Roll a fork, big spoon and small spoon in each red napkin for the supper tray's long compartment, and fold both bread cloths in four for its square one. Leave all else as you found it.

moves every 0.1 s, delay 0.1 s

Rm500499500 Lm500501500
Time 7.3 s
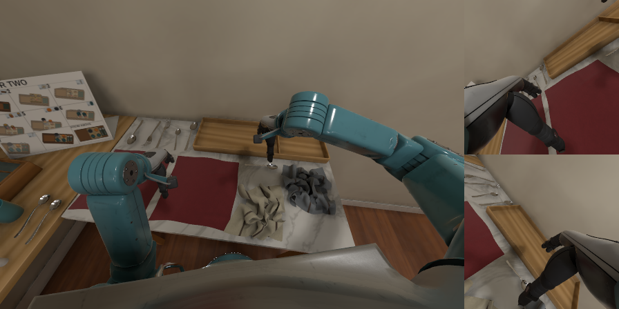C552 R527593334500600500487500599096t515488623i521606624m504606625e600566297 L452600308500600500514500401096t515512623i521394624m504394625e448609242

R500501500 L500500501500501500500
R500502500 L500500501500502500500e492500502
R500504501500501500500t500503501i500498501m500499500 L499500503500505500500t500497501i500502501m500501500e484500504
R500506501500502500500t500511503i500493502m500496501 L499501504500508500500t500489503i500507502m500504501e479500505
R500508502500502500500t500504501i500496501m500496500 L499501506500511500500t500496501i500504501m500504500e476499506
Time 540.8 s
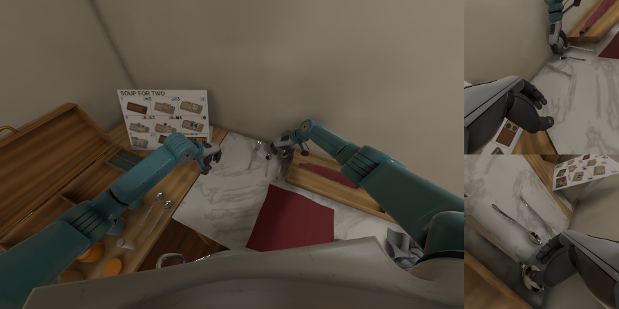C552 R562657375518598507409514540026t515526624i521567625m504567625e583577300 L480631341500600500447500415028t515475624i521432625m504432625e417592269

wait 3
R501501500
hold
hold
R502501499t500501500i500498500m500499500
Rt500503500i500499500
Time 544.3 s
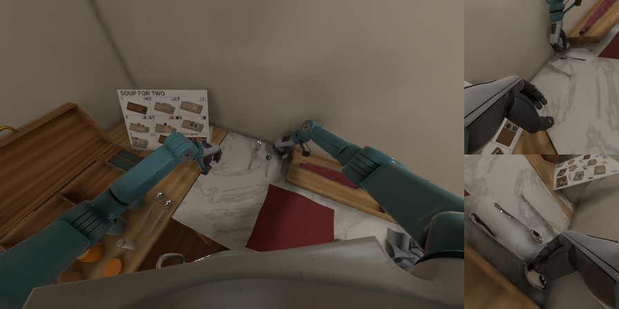C552 R563657374518598507409514540000t515542623i521553624m504555625e584577300 L480631341500600500447500415028t515475624i521432625m504432625e417592269

Rt500501499i500498499m500499499
Rt501507497i500493498m500497498
Rt500506498i500494499
hold
Rm500499500
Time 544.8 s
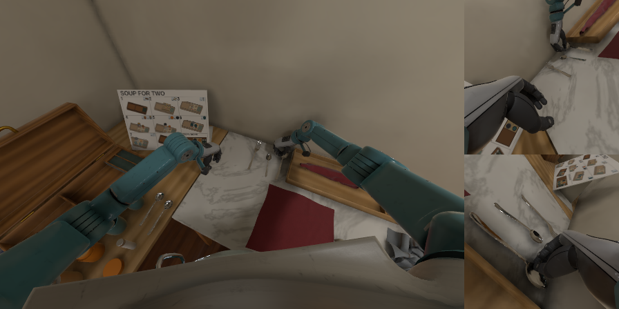C552 R563657374518598507409514540000t515544623i521552625m504551624e584577300 L480631341500600500447500415028t515475624i521432625m504432625e417592269

hold
Rt501503499
hold
hold
R500499500
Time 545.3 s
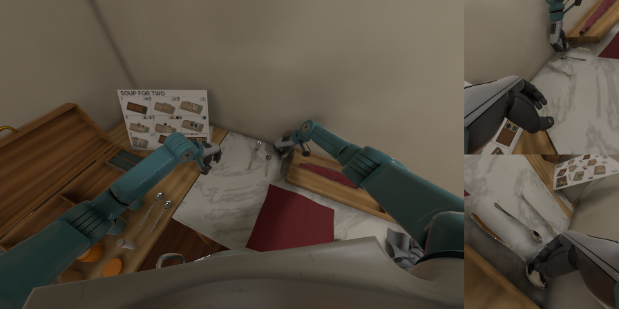C552 R563657374518598507409514540000t515544623i522552625m504551625e584577300 L480631341500600500447500415028t515475624i521432625m504432625e417592269

R500498500
R501497500
R500495500
R500494500t501504499i499497499m500498500
R500494500t501505498i499496498m500498499
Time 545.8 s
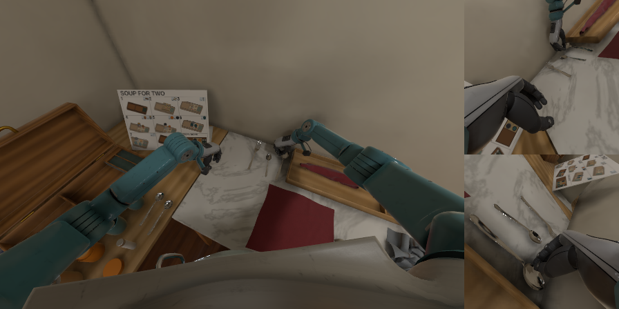C552 R563656374518598507409514540000t515545623i521552625m504551625e585577300 L480631341500600500447500415028t515475624i521432625m504432625e417592269

R500495500t501507498i499495498m500497499
R500496500t502508497i499494497
R501497500t502509497i499493498m501497499
Rt502510496i500492497m501497498
Rt502507498i500494498m501498499
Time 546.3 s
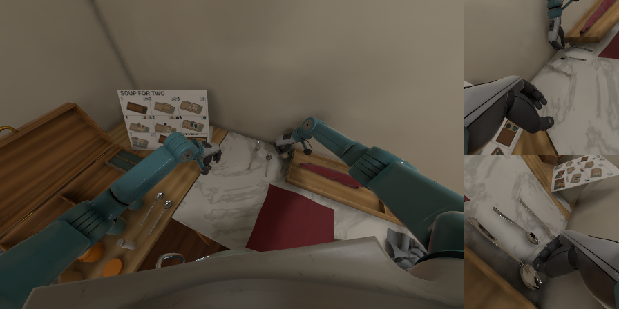C552 R563653374518598507409514540000t514545623i521553625m504551625e587577299 L480631341500600500447500415028t515475624i521432625m504432625e417592269

Rt501500500i500498499m500499500
Ri500499500
Rm499499499
Rt501501499i500499499m500500499
Rt501498500i500500499m500502500
R499501500499500500500t500494500i500504500m500505500
R499501500498500500500t500492501i500506501m500507501
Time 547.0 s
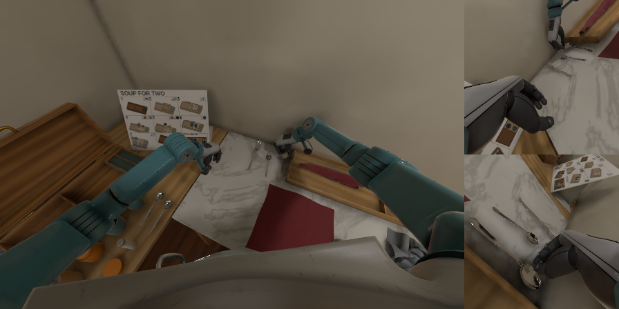C552 R563653374518598507409514540000t514542623i522553625m504552625e587577299 L480631341500600500447500415028t515475624i521432625m504432625e417592269

R499501501498500500500t500493501
R499502501498501500500t500494500i500505500m500506500
R499502500498501501500t501496500i499503499
R499501500t501495500i499504499m500505500
R498501501498500500500
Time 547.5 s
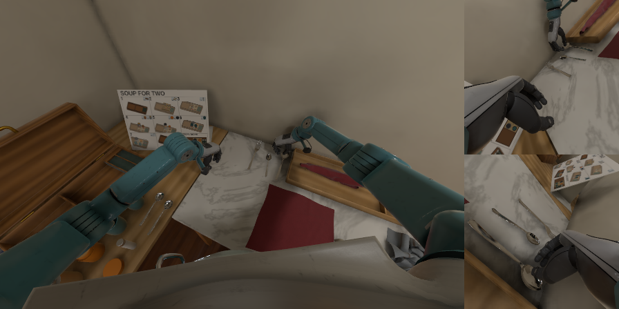C552 R563654374517598503410515540012t515533624i521560625m504560625e584576301 L480631341500600500447500415028t515475624i521432625m504432625e417592269

R498501501498500500500t500495500i500505500m500505500
R499501501498500500500t500496500i500505500m500504500
R500502500t500496500m500504500
hold
hold
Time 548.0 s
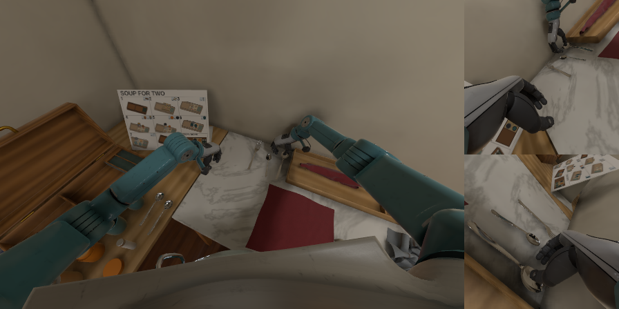C552 R562655374517599500410516540025t515527624i521567625m504567625e580575303 L480631341500600500447500415028t515475624i521432625m504432625e417592269

hold
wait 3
R499500501
hold
hold
hold
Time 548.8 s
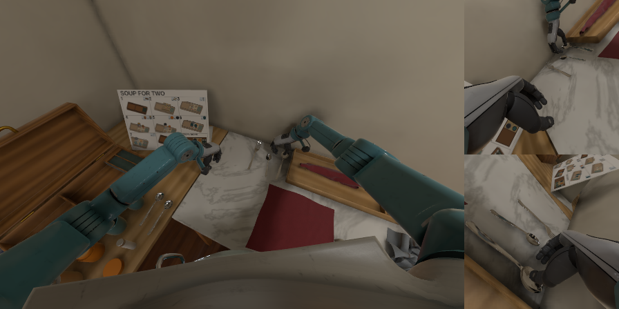C552 R562655375517598501410516540026t515526624i521567625m504568625e579575303 L480631341500600500447500415028t515475624i521432625m504432625e417592269

R501500499500501501500
R503501499i500501500
R504502498501500502500
R504502498501500503500
R504503498501500504500
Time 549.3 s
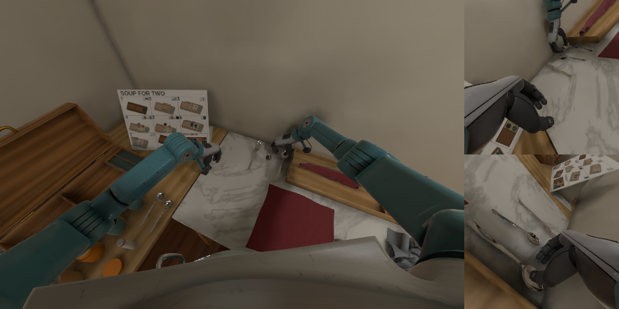C552 R563655374515599501410513540027t515526624i521568625m504568625e580575303 L480631341500600500447500415028t515475624i521432625m504432625e417592269

R503503499502500504500
R502504499502500504500
R502504499502500503500
R500503500501500503500
R500502500501500502500
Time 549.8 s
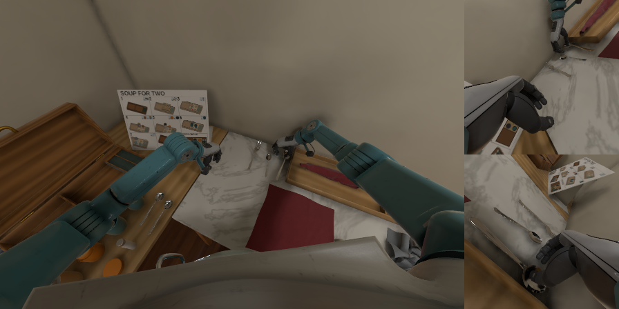C552 R564657374508600504409506541027t515526624i521568625m504568625e581576302 L480631341500600500447500415028t515475624i521432625m504432625e417592269

hold
hold
R501502499t500502500i500499500m500498500
R502502499i500499500m500499500
R502502499499500499500t500507498i500497499m500497499
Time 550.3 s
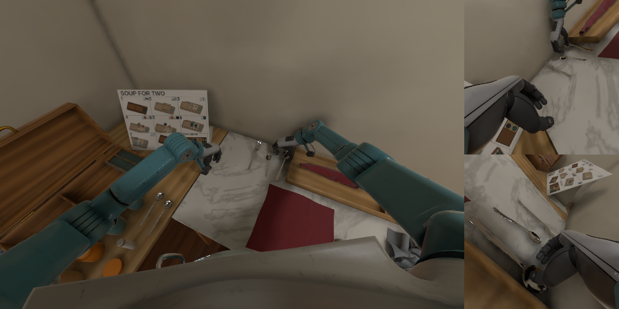C552 R564657374507600505409505541026t515526624i521568625m504567625e580576302 L480631341500600500447500415028t515475624i521432625m504432625e417592269

Rt501510498i500495499m500497499
R500502499t501513497i500493499m500496499
R500502499t501512497i500494499m500496499
Rt501509498i500494499m500496499
Rt500503500i500498500
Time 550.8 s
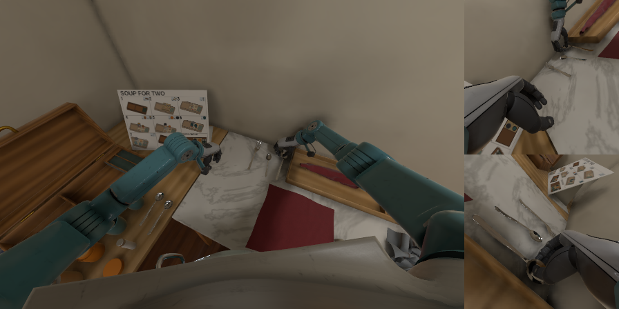C552 R565657374508600504409506541008t516538621i521560624m504562624e580576302 L480631341500600500447500415028t515475624i521432625m504432625e417592269

R500501500t501506499i500496499m500497500
R501501499500500499500
Rt501507498i500494498m500496499
Rt500505499i500496499
Rt500502500i500498500m500497500
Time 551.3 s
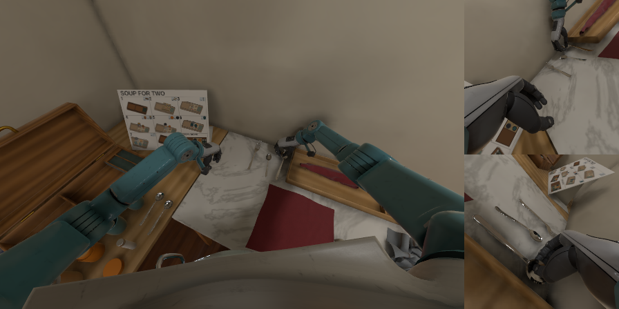C552 R565657374509600504409506541004t516540622i521558623m504560624e581577301 L480631341500600500447500415028t515475624i521432625m504432625e417592269

Rt500499500i500499500m500499500
Rt500498501i500500501
Rt500497501i500500501
Rt500498501
Rt500503499i499496498m501497499
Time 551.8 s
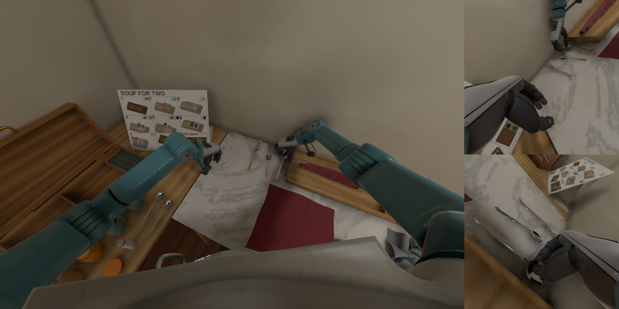C552 R565657374509600504409506541005t516539622i521559625m504560625e581577301 L480631341500600500447500415028t515475624i521432625m504432625e417592269

Rt501509497i499493497m501495498
R501501499
Rt501509497
Rt501506498i500496499m500497499
hold
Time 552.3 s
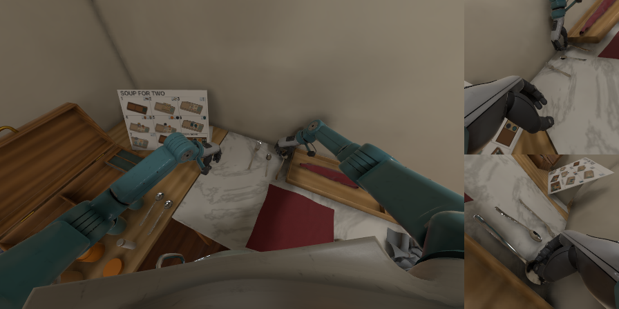C552 R565657374509600504409507541001t515541622i520556624m505557624e582577301 L480631341500600500447500415028t515475624i521432625m504432625e417592269

Rt500501500i501500500m500499500
Rt500499501i500501501m500500501
Ri500501500
Rt501500500i500499500m500498500
Rt501502499i500497499m500497499
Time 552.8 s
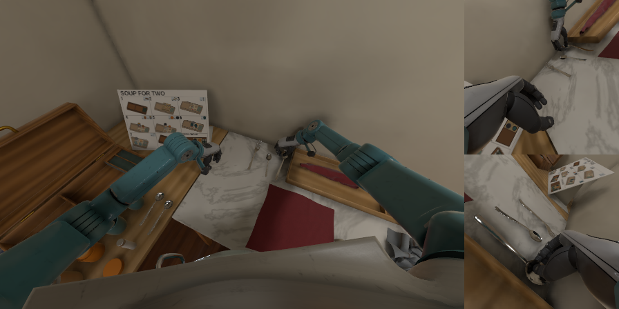C552 R565657373509600504409506541003t515540623i521558624m504559625e582577301 L480631341500600500447500415028t515475624i521432625m504432625e417592269

Rt501503499
Rt501505499i500496499m500497499
Rm500496499
Rt501507498i499495498
Rt501508497i499494498m500495498
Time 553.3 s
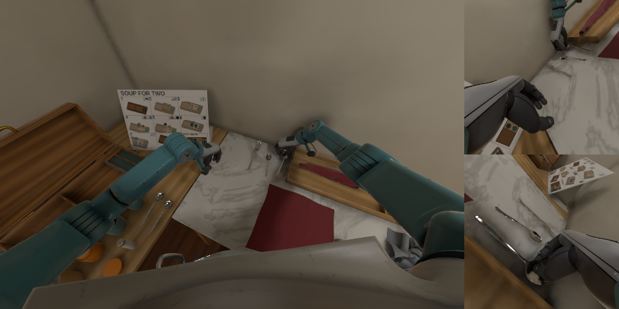C552 R565657374509600504409506541002t515540623i521556624m504557625e582577301 L480631341500600500447500415028t515475624i521432625m504432625e417592269

R500501499t501505498i500497499m500497498
R500500499t501502500i500499500m500498499
R499499499m500499500
R499497498t501502500
R500495499t501504499i500497499m500498499
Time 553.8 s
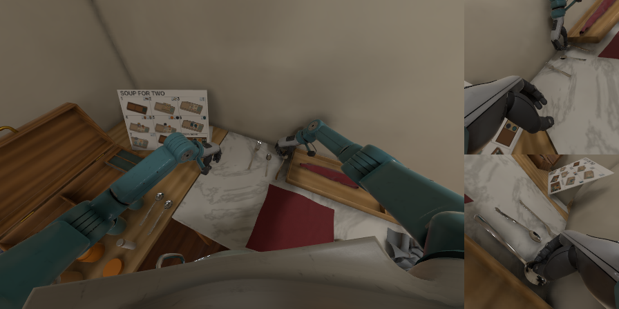C552 R565656373509600504409507541000t515540623i521556624m504556625e583577300 L480631341500600500447500415028t515475624i521432625m504432625e417592269

R500495500t501505498i500496499m500497499
R500495500t500506498i500496499
R500496499t500507498i500496499m500497499
R500495499t501508497i500495498
R499496499t501506498
